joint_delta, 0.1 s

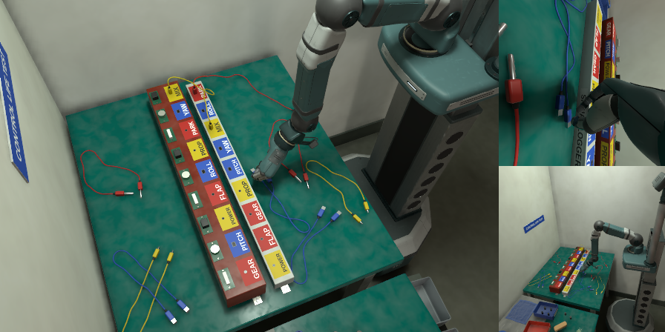R joints -5 64 115 -42 -52, 559 26 34, 31 -45 -84, 72 69 -10, 2, tips 15 35 124, 16 61 124, 6 44 74. Torso joints 783. Base. Camera 879 729 1226, -21 -51 -83, -92 38 0

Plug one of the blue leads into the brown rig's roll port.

R500511481524524504t500496500i499501501m500500501 B500500500
